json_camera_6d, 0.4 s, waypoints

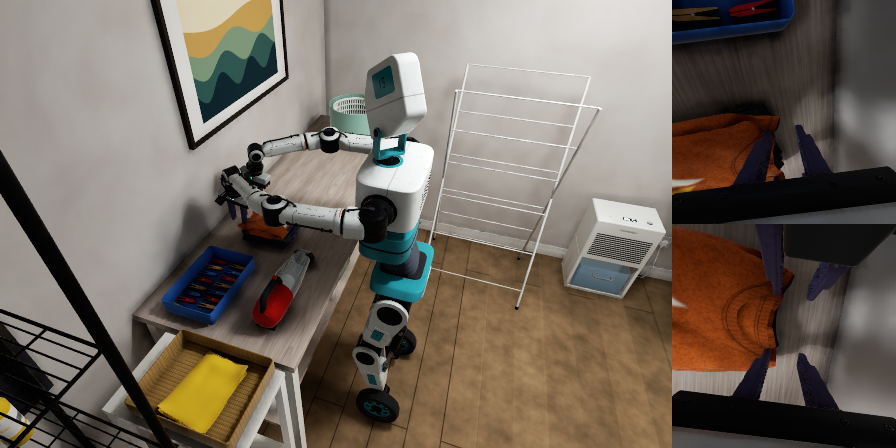R -365 -89 1749, -18 75 64, -92 -35 15, 45. L -404 -24 1668, -9 59 80, -93 -35 15, 39. Base. Camera 1111, 0 -78 -62
{"right": {"position": [-0.365, -0.089, 1.749], "rotation": [-0.338, 0.561, -0.756, -0.924, -0.350, 0.153], "gripper": 0.045}, "left": {"position": [-0.404, -0.024, 1.668], "rotation": [-0.367, 0.726, -0.582, -0.926, -0.347, 0.151], "gripper": 0.039}, "base": [0.000, 0.000, 0.000]}

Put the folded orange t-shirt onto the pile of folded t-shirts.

{"right": {"position": [-0.379, -0.092, 1.753], "rotation": [-0.335, 0.558, -0.759, -0.911, -0.398, 0.110], "gripper": 0.040}, "left": {"position": [-0.418, -0.027, 1.671], "rotation": [-0.380, 0.720, -0.580, -0.913, -0.392, 0.111], "gripper": 0.039}, "base": [0.000, 0.000, 0.000]}
